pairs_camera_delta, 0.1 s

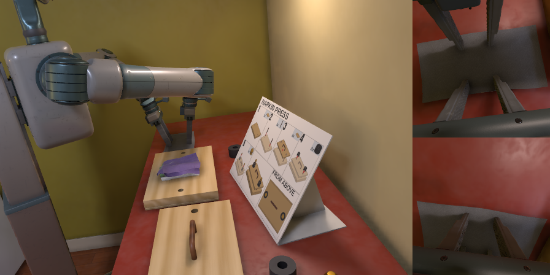R -81 7 1525, -4 93 36, 3 36 -93, 54. L -174 19 1526, 42 84 34, 4 36 -93, 54. Base. Camera 565, -14 -92 -36

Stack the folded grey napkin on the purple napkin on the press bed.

R: position x=+0 y=+4 z=+1 rotation rx=+0.1 ry=-0.1 rz=+0.0 grip=-5 | L: position x=+0 y=+3 z=+1 rotation rx=+0.4 ry=+0.0 rz=-0.1 grip=-3 | base forward=+0 left=+0 turn_left=+0.0
